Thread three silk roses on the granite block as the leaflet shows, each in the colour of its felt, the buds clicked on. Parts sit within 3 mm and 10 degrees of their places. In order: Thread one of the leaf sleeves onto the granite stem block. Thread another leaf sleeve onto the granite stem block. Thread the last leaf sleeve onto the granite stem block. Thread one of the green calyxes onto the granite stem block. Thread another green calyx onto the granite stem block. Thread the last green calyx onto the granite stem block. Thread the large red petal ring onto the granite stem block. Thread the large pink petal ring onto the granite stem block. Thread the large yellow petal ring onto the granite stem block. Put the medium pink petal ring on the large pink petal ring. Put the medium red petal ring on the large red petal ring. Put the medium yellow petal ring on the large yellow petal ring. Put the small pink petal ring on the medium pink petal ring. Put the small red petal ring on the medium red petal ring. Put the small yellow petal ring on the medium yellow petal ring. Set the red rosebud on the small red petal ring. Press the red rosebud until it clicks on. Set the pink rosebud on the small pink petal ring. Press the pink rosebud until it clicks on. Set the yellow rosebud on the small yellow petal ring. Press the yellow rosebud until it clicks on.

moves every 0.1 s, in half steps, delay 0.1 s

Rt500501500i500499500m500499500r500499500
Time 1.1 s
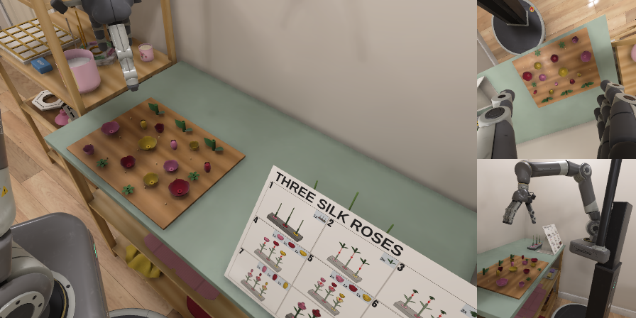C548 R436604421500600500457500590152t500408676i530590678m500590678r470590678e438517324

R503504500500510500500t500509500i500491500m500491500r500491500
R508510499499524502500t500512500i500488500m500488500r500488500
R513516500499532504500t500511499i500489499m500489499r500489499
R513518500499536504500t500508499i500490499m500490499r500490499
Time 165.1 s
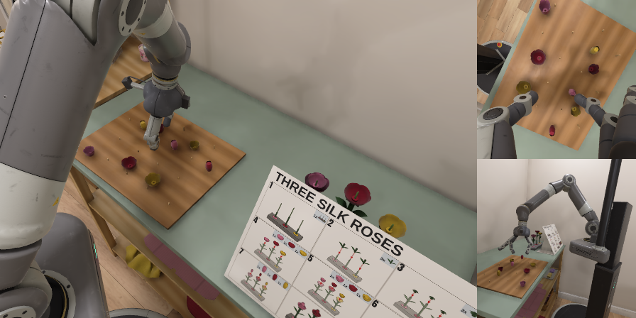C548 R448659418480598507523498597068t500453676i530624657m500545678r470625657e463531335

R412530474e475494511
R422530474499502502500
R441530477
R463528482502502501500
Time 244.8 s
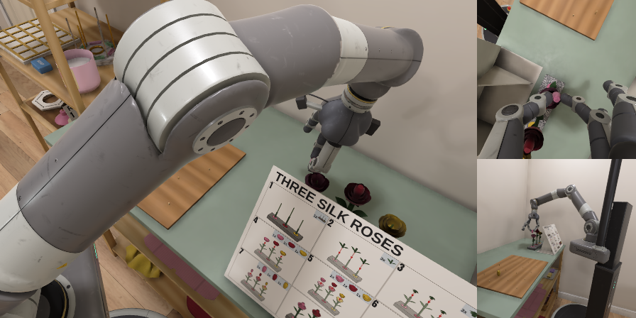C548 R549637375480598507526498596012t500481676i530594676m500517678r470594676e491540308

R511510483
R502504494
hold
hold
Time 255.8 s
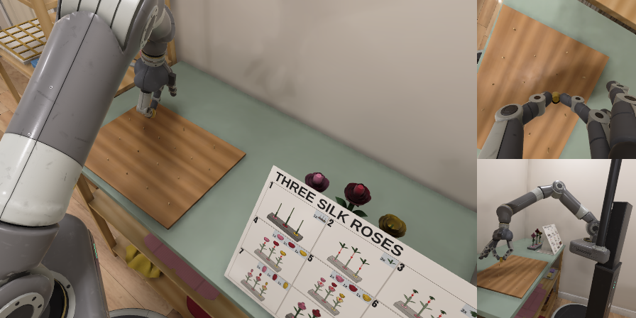C548 R441661448481598508526498596012t500480676i530599675m500516677r470599675e460547357

R583458463
R583462463
R583462460
R584464458
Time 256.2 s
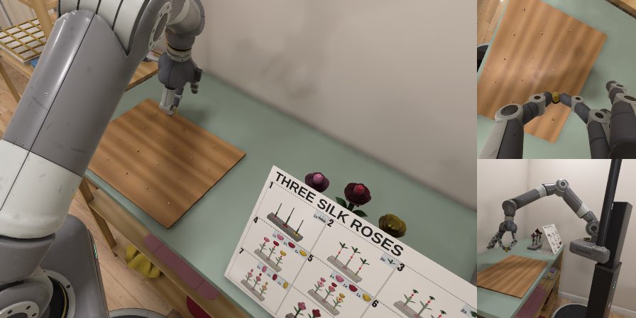C548 R460651440480598508526498596012t500480676i530599675m500516677r470599675e466541347

R583464457
R583466457
R581466456
R583466454
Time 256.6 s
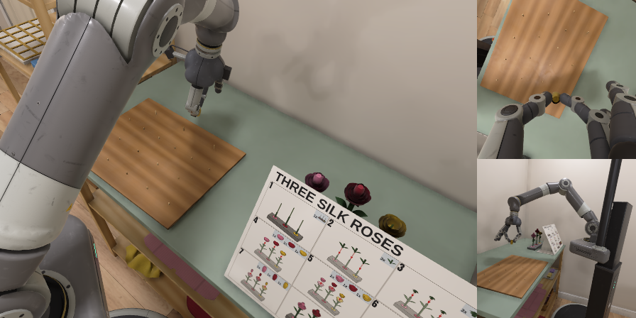C548 R478643430480598508526498596012t500480676i530599675m500516677r470599675e471537337

R582468451e524494462
R581468450
R581470450
R579470449
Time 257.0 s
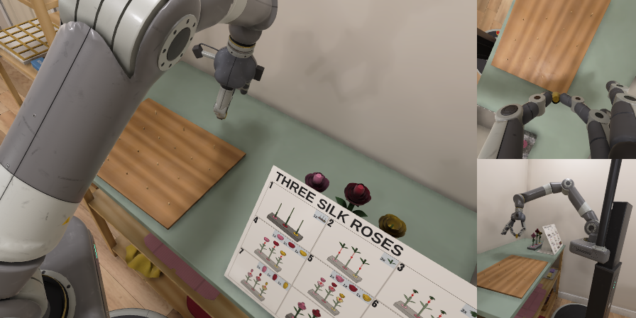C548 R496636419480598507526498596012t500480676i530599675m500516677r470599675e476535329

R580472447
R580472445
R580472445
R577474445
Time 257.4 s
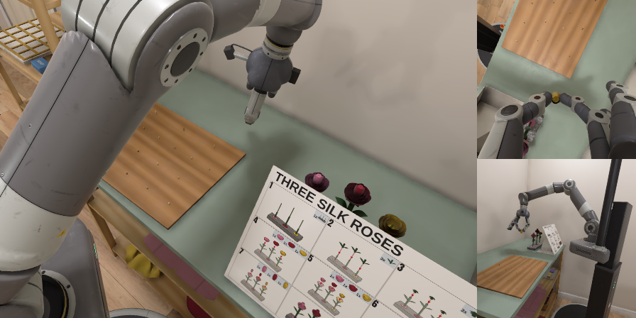C548 R515630407480598507526498596012t500480676i530599675m500516677r470599675e479534322

R576476444
R577478442
R578478440
R577478439
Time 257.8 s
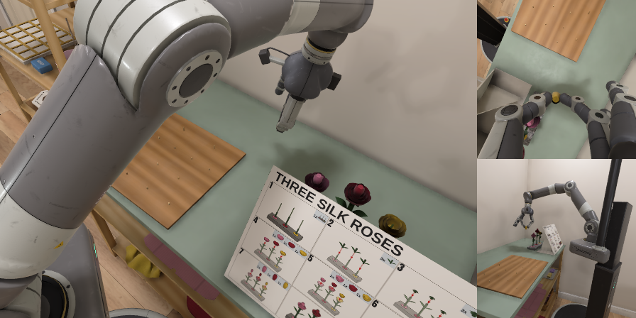C548 R532624395480598507526498596012t500480676i530599675m500516677r470599675e483535316

R575480438
R574482437
R575486435
R575488435
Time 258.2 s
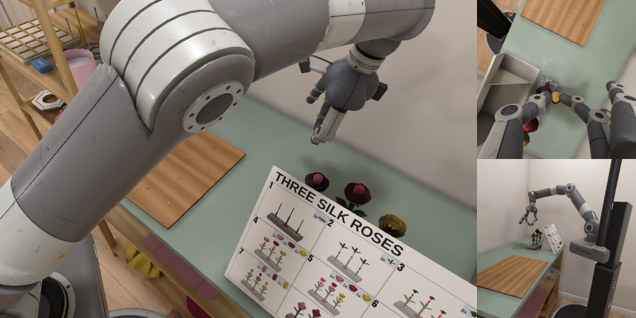C548 R549620381480598507526498597012t500480676i530599675m500516677r470599675e488538312

R574492434
R572496432
R571500431
R569506430
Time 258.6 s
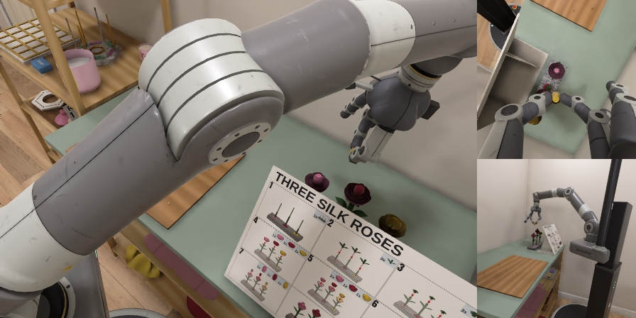C548 R566618366480598507526498597012t500480676i530599675m500516677r470599675e495544309

R567514429
R563528430
R558542434
R546558448
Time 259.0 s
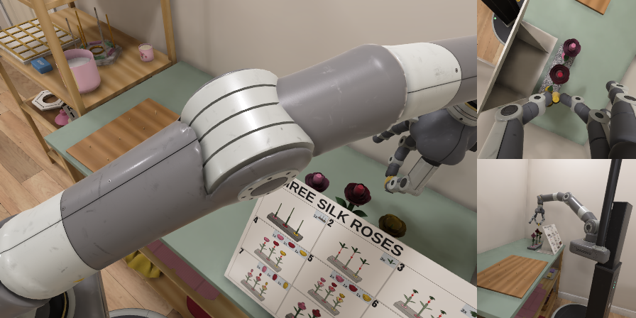C548 R580623350480598507526498596012t500480676i530599675m500516677r470599675e503553306

R532568462
R518562479e517524480
R506548492
R501526498
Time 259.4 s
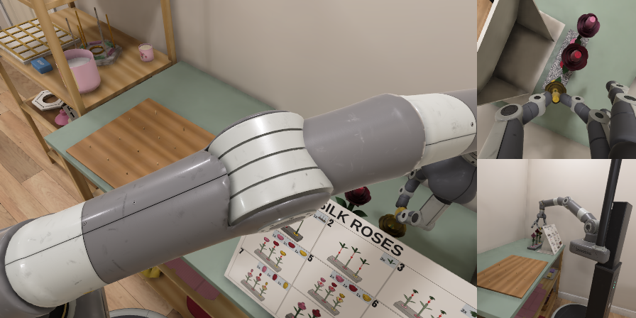C548 R587636343480598507526499596012t500480676i530599675m500516677r470599675e508562303

hold
R500498500
hold
R500502500
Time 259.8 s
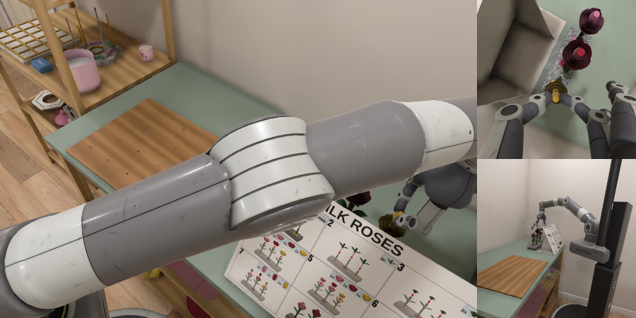C548 R587638343480598507526499596012t500480676i530599675m500516677r470599675e509562302

R499506502
R500512500
R500516500
R500518500
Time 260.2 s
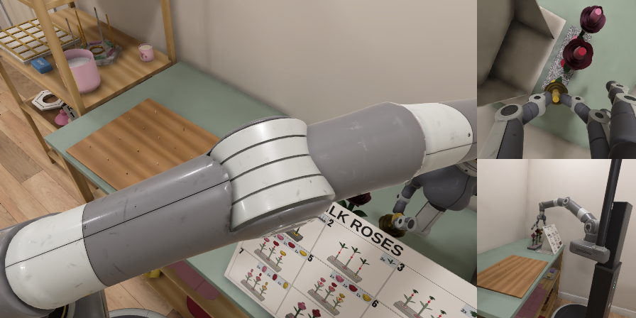C548 R587640343480598507526499596012t500480676i530599675m500516677r470599675e509563302

hold
R500504500
R500500500
hold
Rt500508497m500491497
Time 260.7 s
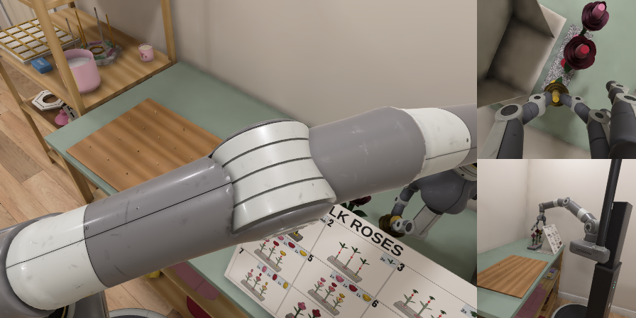C548 R587642343480598507526499596012t500480676i530599675m500516677r470599675e509563302

R500502500t500503499m500497499
Rt500499500m500501500
R500504500t500498500m500502500
Rt500497500m500502500
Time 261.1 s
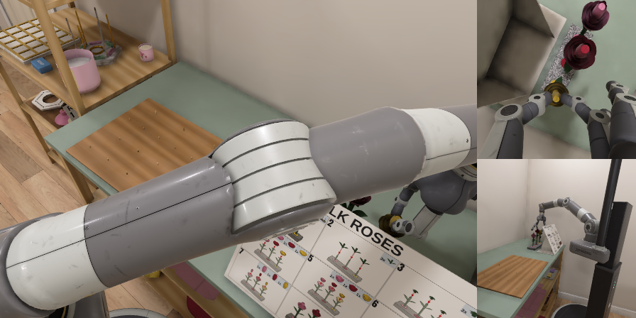C548 R587643343480598507526499596015t500480676i530599675m500518678r470599675e509563302

hold
hold
Ri500512493m500502500r500512493
Ri500518488r500515491
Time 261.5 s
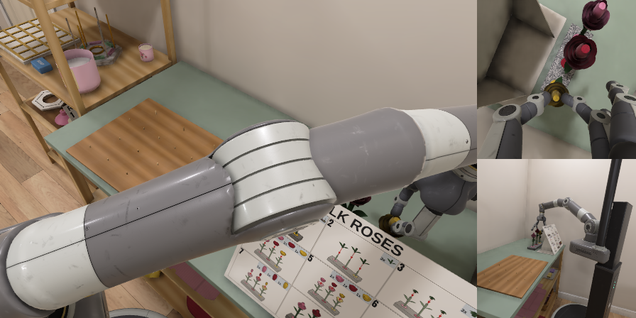C548 R587643343480598507526499596018t500477676i530599675m500519678r470599675e509563302

Rt500504500i500524483m500496500r500524483
R498502499
Rt500505500m500495500
R500502500t500505500m500499500
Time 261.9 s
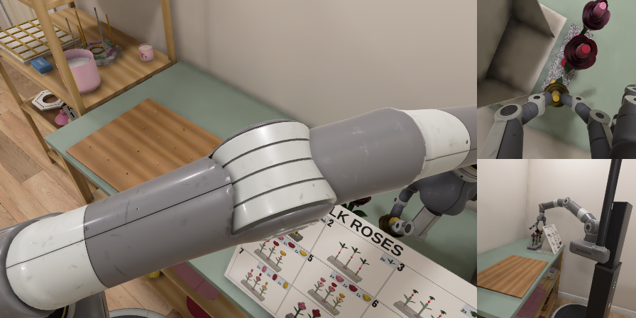C548 R587643343480598507526499596014t500480676i530623659m500517678r470621660e509563301

Rt500504498i500501499m500492497r500502498
Rt500514494i500498502m500476489r500499501
R500504500t500523488i500494505m500462478r500495504
R500510500t500526486i500491507m500459475r500492507
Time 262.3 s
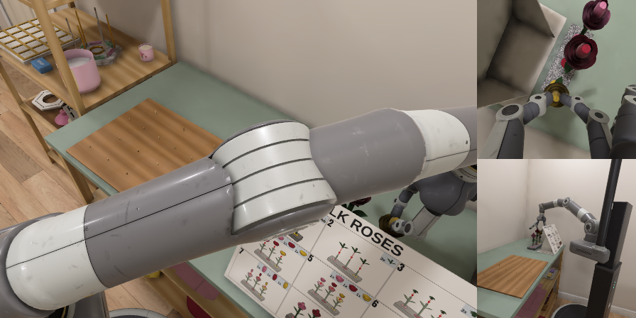C548 R587643343480598507526499596009t500482675i530622660m500515677r470622660e509563301

R498516499t500527486i500491507m500460476r500491507
R498526499t500526487i500494505r500492506
R497534500i500497502r500492505
R497536500t500523489m500462479r500494504
